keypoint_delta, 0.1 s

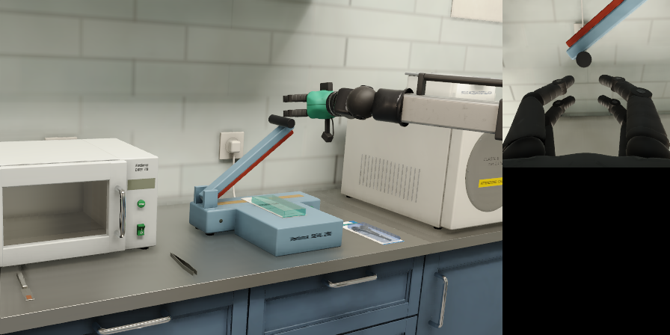R 127 156 1617, -53 15 83, -84 0 -54, 36, tips 18 -25 147, 18 27 147, -18 27 147, -18 -27 147. Camera 486, 1 20 98, 100 -6 0

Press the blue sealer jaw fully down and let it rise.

R485498527492498496508498507t500506500i500495500m500494500r500506500
